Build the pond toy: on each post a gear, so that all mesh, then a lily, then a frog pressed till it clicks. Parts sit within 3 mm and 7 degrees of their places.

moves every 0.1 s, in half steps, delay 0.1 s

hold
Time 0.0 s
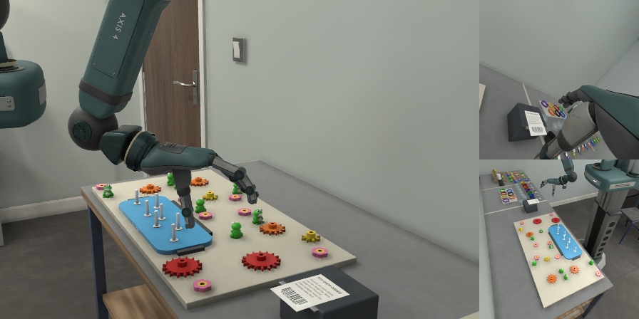C516 R493579446547588492585452478096t515488623i523605624m506606625e471462446

hold
Ri501500500
Ri502500500m501500500
Rm502500500
Rm502500500
hold
Ri501500500
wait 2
B495500500
B483500500
B472500500
B470500500
B481500500
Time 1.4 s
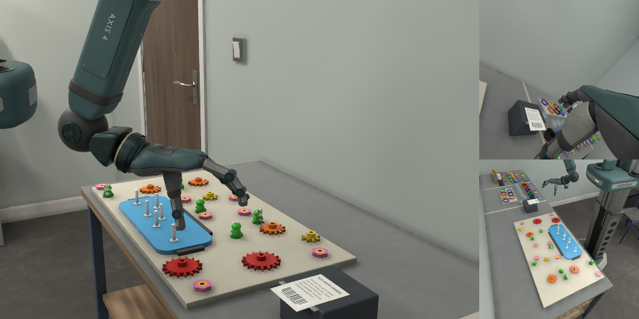C516 R487579444547588492585452478096t515488623i524605624m506606625e465462444

hold
hold
hold
hold
hold
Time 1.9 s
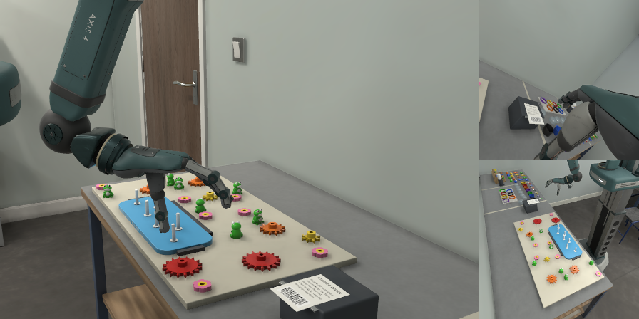C516 R483579442547588492585452478096t515488623i524605624m506606625e461462443

hold
R504502504500498502500t500501500i500499500m500499500
R507504518496492508500t500511501i500485501m500488500
R516508535495484512500t500513501i500485501
R529514563497478514500t500514501i500488500m500488500
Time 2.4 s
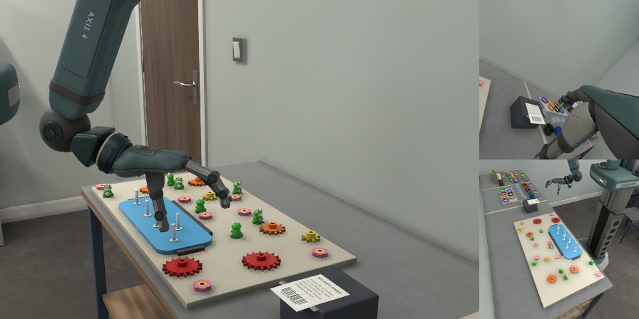C516 R483579444545589493587454480095t515492624i524600625m506603625e460461444

R538520584501474516500t500513500i500489500m500488500
R542522594501472516500t500513500i500488500m500488500
R542524598501472516500t500512500i500488500m500488500
R542522600501474514500t500511500i500495500m500488500
R542522600501476514500t500503500i500495500m500495500
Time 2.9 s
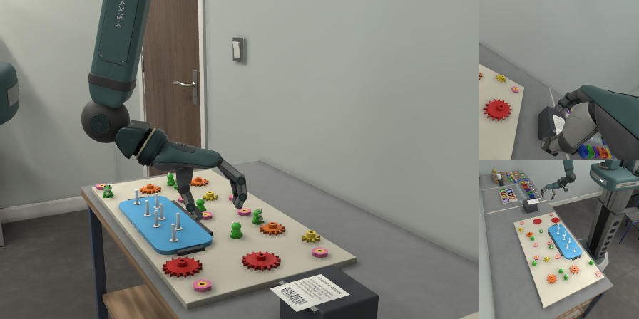C516 R492585465533594500594467503053t515513624i524579625m506582625e459457461

R542524600499476514500t500502500m500495500
R542524600499478514500t500499500i500499500m500499500
R542522602499480516500t500506499i500497499m500496499
R540522602497480514500t500503500i500499500m500499500
R540524600497480514500t500506499i500496500m500496499
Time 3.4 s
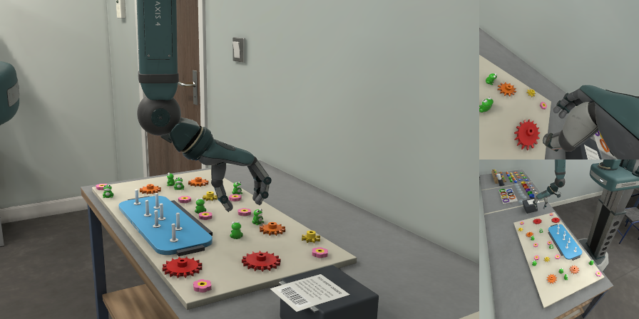C516 R504592492519598505595481524040t515518624i524574625m506574625e458458477

R540526600497482514500t500499500i500501500m501500500
R542526600497484514500t500499500i500501500m500501500
R540530598495484512500
R536540591495486512500
R534550583496490510500
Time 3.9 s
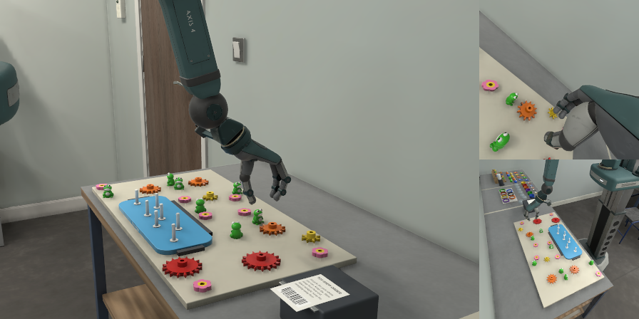C516 R515599519505600502591495540037t515521624i524573625m506573625e458466490

R525560561498492504500
R514562537
R505548516
R500528504
R500512500500500500500
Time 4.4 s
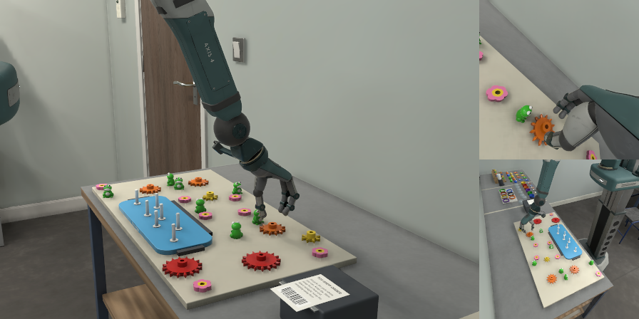C516 R520614533500600500589501546038t515521624i524573625m506574625e460483498

R500504500500500500500
hold
hold
R498510500t500504500i500495500m500496500
R498522500
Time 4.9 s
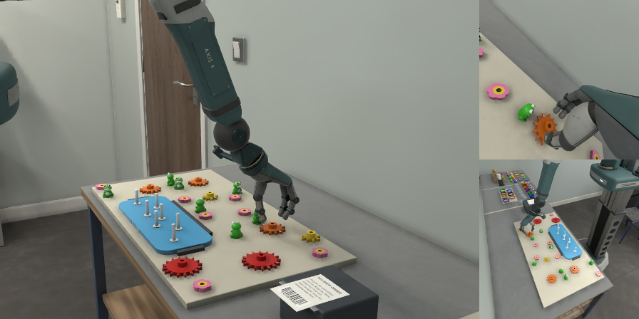C516 R520616533500600500589500546037t515521624i524573625m506573625e460485498

R498524500t500504500i500495500m500496500
R500520500t500503500i500495500m500496500
R500510500t500503500i500495500m500496500
Rt500503500i500495500m500496500
R498506498500500500500t500503500i500495500m500496500
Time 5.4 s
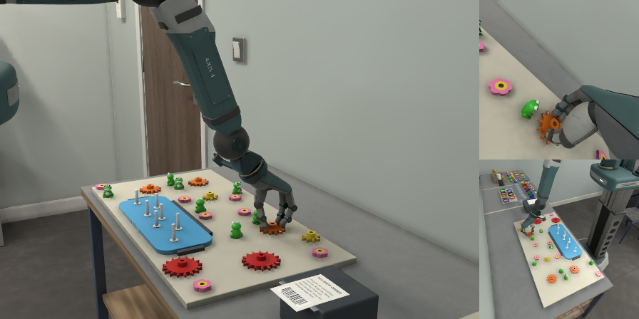C516 R520620533500600500589500546024t515526624i524565625m506566625e461489498

Rt500504500i499500500m500496500
R496506498m500496500
Rt500499500i500501499m500496500
Rm500496500
Rm500496500
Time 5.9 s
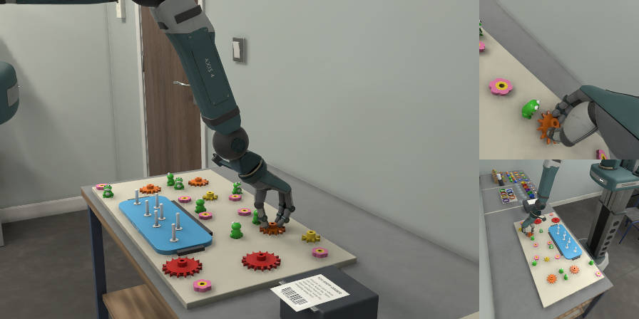C516 R520620533500600500589500546019t515529624i524565625m506560625e461489498

R498502498i500501500m500495500
R496488498t500501500m501500500
R490470494t500505499i499499500m500499499
R472450489t501508498i499497499m500498498
R449442480500498500500t501508498i500496499
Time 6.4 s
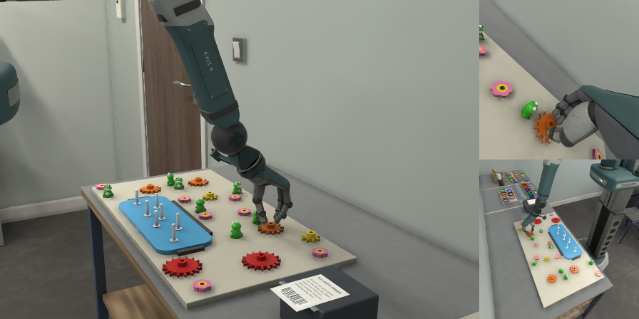C516 R518616532500600500589500546015t515531624i523565625m506557625e460486498

R429450475t500501501i501498501m500497501
R417464470500498500500t499499502i501499501
R411480468500496500500t499499502i500497501m500497501
R408488466t500503500i500495500m500496500
R406494466500496502500t500505500i500495500
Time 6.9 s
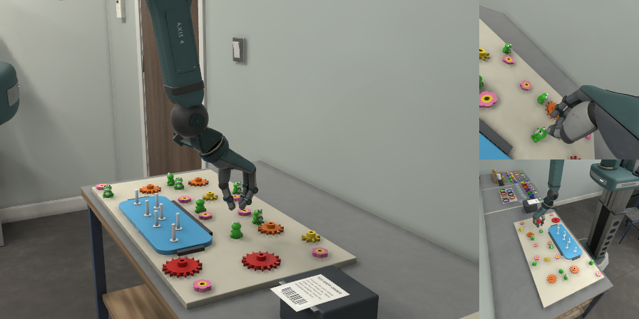C516 R497606525501600500588499548008t515534624i524561626m506553625e455469497

R406498466t500505500i500494500
R406502466498496502500t500504500i500495500
R413502468498496502500t500505500i500494500
R425502473500496500500t500501500i500498500m500499500
R441502481500496500500t500505498i499497499m500497499
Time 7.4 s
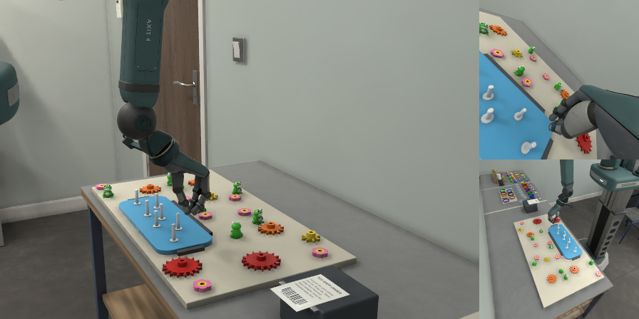C516 R472605515500600500586500551000t516540625i524553626m506551625e453464498

R466502489t500510497i498495498m500495498
R484502495t501511496m499495497
R494502498t500503499i500499499m500499499
hold
hold
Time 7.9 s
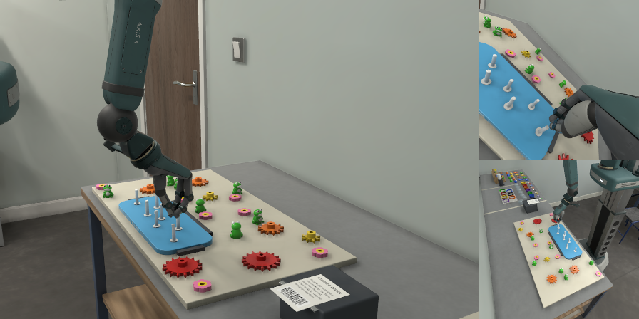C516 R465606513500600500585500553000t516542624i524552625m506550625e452465500

hold
R518498507t500501500i500500501m500501500
R541498514500502500500t500492501i501509501m500510501
R565498523500504500500t499482501i501519502m500520502
R585498532500504500500t499480500i500516500m500519500
R596498536500504500500i499513499m500513499
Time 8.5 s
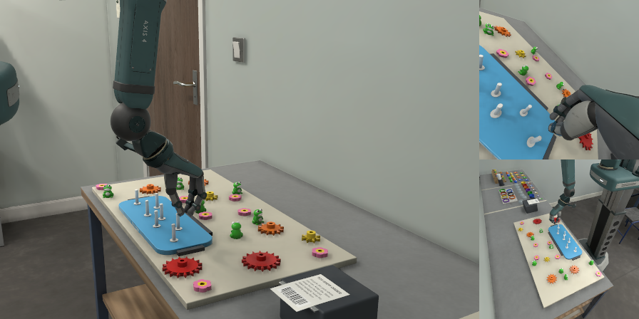C516 R474605516500600500586500551011t515535625i525561626m507560626e453465499

R600500538500504500500
R598502536500504500500
R598506536500504500500i500501500
R596512536
R589518532500502498500
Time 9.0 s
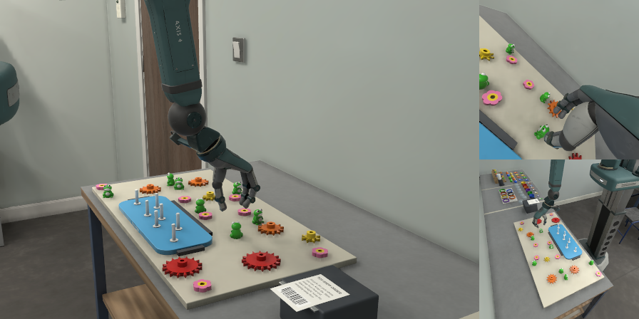C516 R500606526499600500588501548037t515521624i524573625m507573625e455469497

R577530527
R559538521502502498500
R533534513
R512522503
R502510500
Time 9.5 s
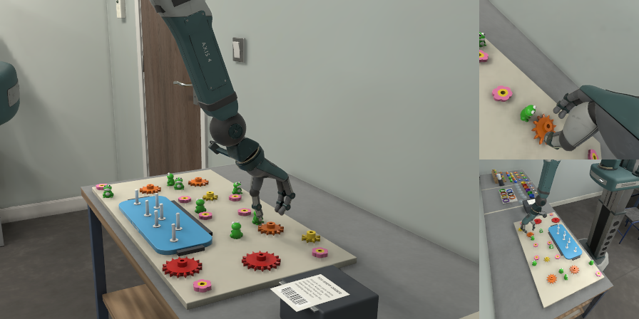C516 R518614533500600500588500547038t515521624i524573625m507573625e460482498

R500504498500500500500
hold
hold
R500512498t500505500i500495500m499495500
R500522498
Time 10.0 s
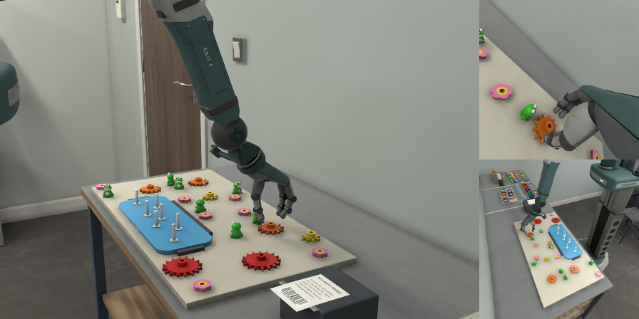C516 R519615533500600500589500547038t515521624i524573625m507573625e460484498

R500522500t500505500i500495500m500495500
R500518500t500504500i500495500m500495500
R498510500t500504500i500495500m500495500
R500504500t500504500i500495500m500495500
Rt500504500i500495500m500495500
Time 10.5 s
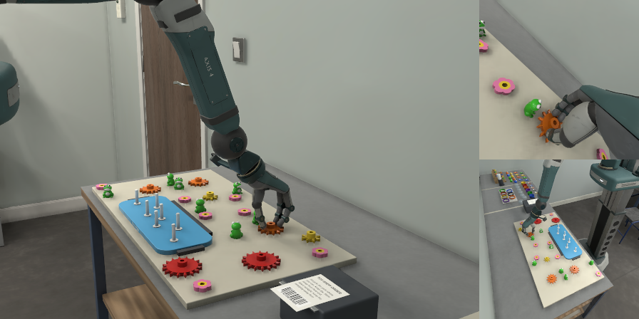C516 R519620533500600500589500546023t515528624i524565625m506565625e461488498

Rt500504500i500495500m500495500
Rt500504500i500494500m500495500
Rt500504500i500494500m500495500
Rt500502499i500498499m500499499
Rt501507498i499498499m500499499
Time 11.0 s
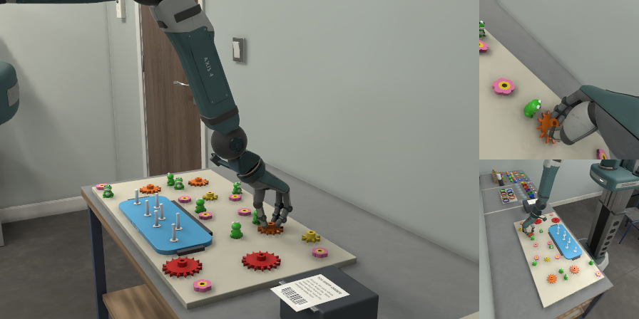C516 R519620533500600500589500546013t515530625i524559626m506558626e461488498

R498500498t501511497i499497498m500497498
R496486498t501511497i499495498m500496498
R492466496t501511497i499494498m500495498
R472450489
R449442480
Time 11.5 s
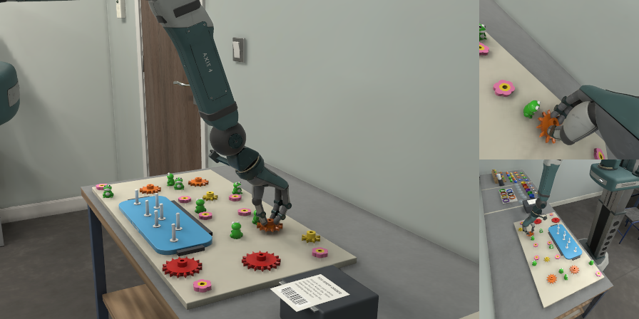C516 R518617533500600500589500547011t515532624i524559625m507559625e460485498

R431452473500498500500
R419466469
R413480468500498502500
R408488466498496502500
R408494466
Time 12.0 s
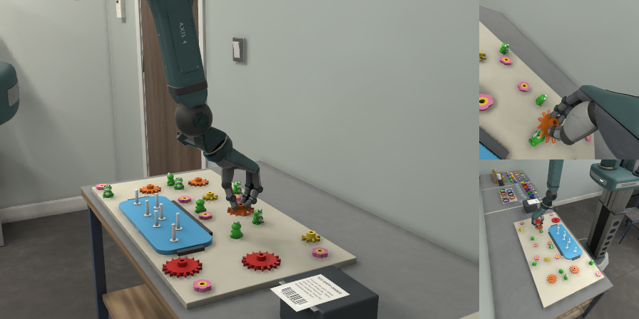C516 R499606525500600501588499548011t515532624i524559625m507558625e455468497

R408498466500496500500
R408502466500496500500
R413502468
R427502471500498502500
R443502478500496502500
